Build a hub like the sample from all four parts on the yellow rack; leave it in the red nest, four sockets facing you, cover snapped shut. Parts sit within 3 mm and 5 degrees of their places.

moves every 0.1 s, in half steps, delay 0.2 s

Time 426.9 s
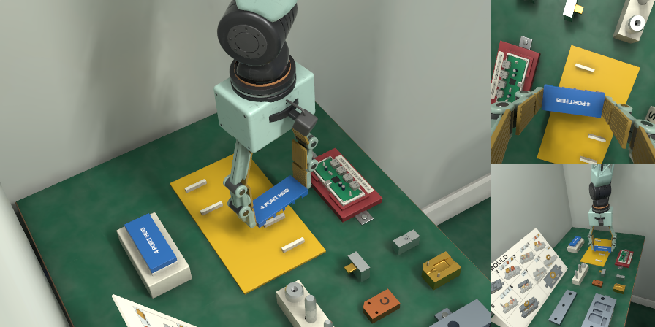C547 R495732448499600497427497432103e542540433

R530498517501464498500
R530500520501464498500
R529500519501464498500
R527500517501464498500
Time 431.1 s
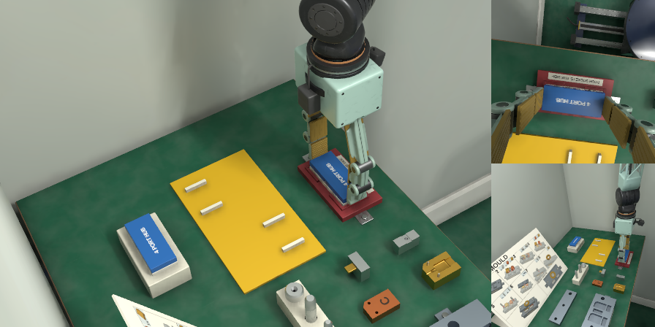C547 R521739466502600499548498412103e549540449

R500502500
R500502500
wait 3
R500504500
R500506500
R499508502
R499512502
R499514502
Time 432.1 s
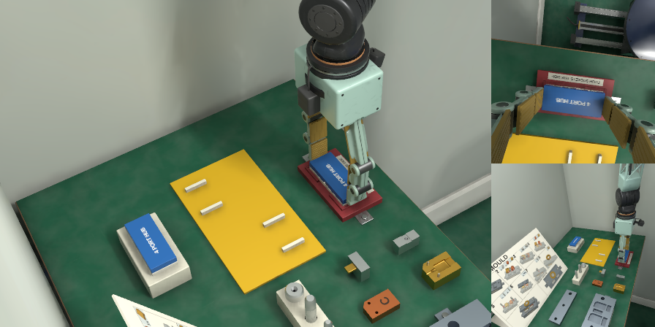C547 R521739466502600498548498412103e549541449

R500514500
R500516500
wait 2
R500516500
R502518501
R502520501
R502520501
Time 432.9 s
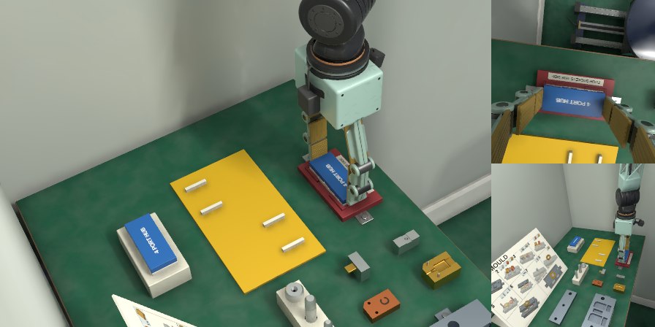C547 R521739466502600499548498412103e549541449

R500518500
R500516500
hold
hold
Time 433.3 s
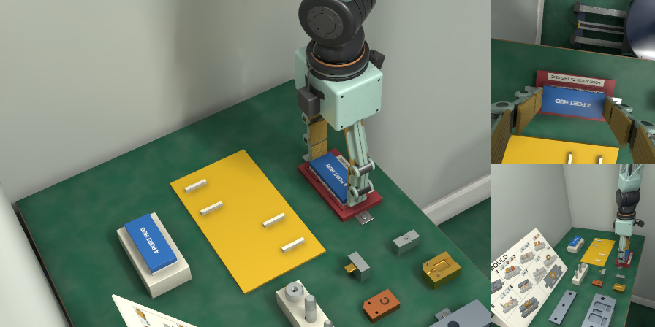C547 R521740466502600498548498412103e548541450

R500514500
R500510500
R503506500
R503502500500500500514
R503502500500500500506
hold
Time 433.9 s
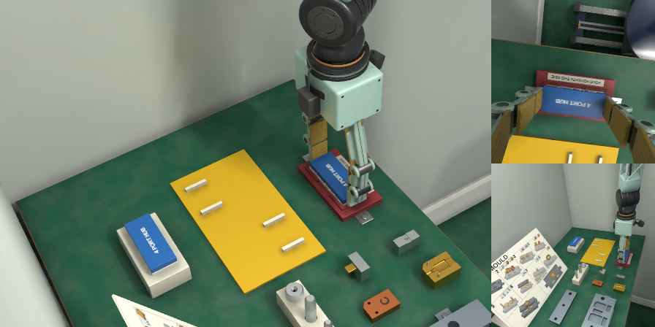C547 R521740466502600498548498412103e549541450

hold
hold
hold
hold
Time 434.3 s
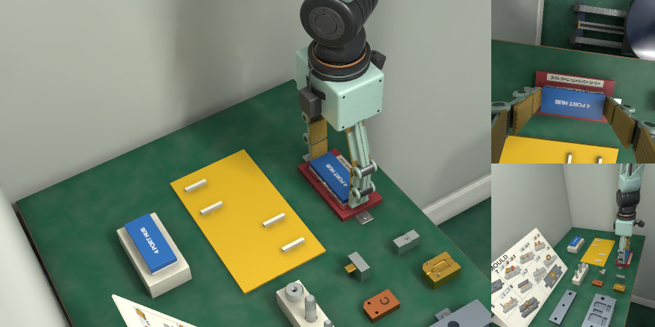C547 R521740466502600498548498412109e549541450

R499496502
R499494502
R500492500
R500494500
hold
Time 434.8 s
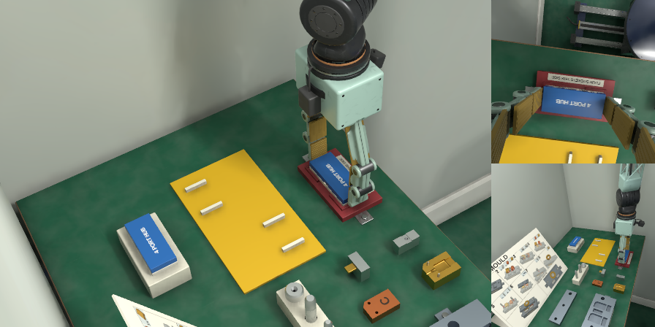C547 R521739466502600498548498412109e549541450

hold
R500500500500500500487
hold
hold
